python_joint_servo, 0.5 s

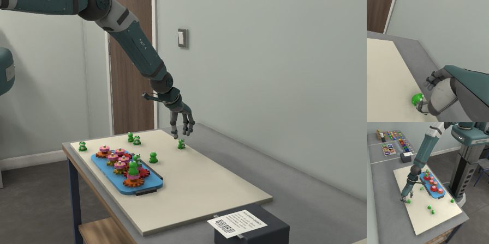R joints -30 83 56 3 0, 673 366 70, 0 0 -100, 87 49 0, 40, tips 15 19 124, 24 75 126, 6 74 125. Torso joints 857. Base. Camera 212 -945 503, 32 91 -27, 94 -34 0
arm.servo_j([-0.517, 1.450, 0.985, 0.059, 0.000])
arm.gripper.move(0.040)
arm.move_thumb(0.015, 0.019, 0.124)
arm.move_index(0.024, 0.075, 0.126)
arm.move_middle(0.006, 0.074, 0.125)
torso.move(0.857)
base.move(0.000, 0.000, 0.000)

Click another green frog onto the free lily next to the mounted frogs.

arm.servo_j([-0.516, 1.509, 0.931, 0.053, 0.000])
arm.gripper.move(0.028)
arm.move_thumb(0.015, 0.025, 0.124)
arm.move_index(0.024, 0.066, 0.126)
arm.move_middle(0.006, 0.067, 0.125)
